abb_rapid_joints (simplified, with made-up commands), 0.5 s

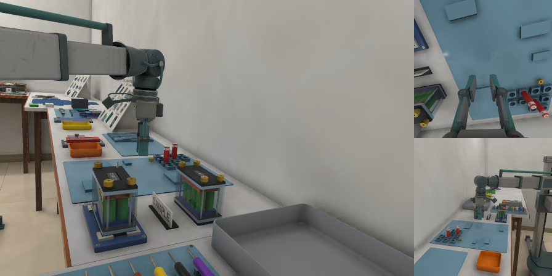R joints 58 94 134 134 0 -94 41, 429 -618 893, 0 0 -100, 99 -17 0, 26. Torso joints 586. Base. Camera -307 -379 1086, 84 -50 -19, -50 -86 9
MoveAbsJ [58.4,93.5,133.8,133.8,-0.1,-93.9,41.3], v10, fine, tool0;
g_MoveTo 26.4;
Set_torso [585.8];
Set_base [0.0,0.0,0.0];

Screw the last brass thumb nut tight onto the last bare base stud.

MoveAbsJ [53.8,90.5,191.3,191.3,-0.2,-90.6,36.3], v500, fine, tool0;
Set_base [0.1,0.0,0.0];
